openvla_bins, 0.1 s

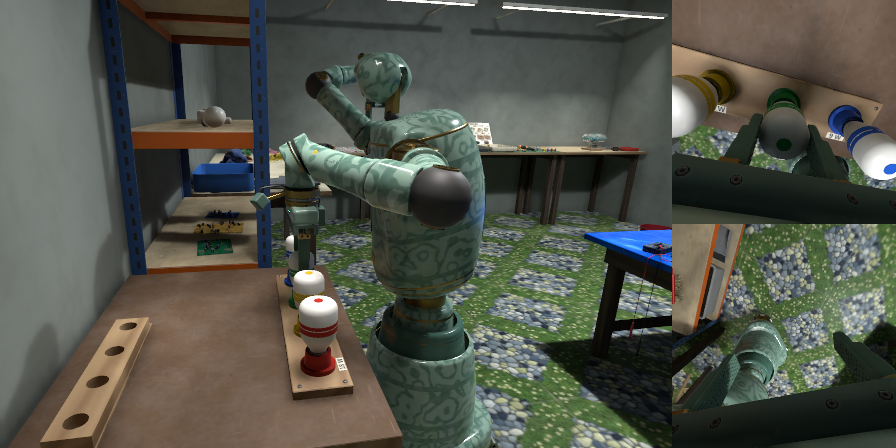R 163 -378 1637, -2 96 26, 65 -19 74, 110. L -69 77 845, -2 96 27, -23 -27 94, 50. Base. Camera 411, 2 -96 -27

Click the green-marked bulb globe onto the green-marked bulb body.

128 128 128 128 128 128 255 128 129 128 129 128 128 143 128 128 128
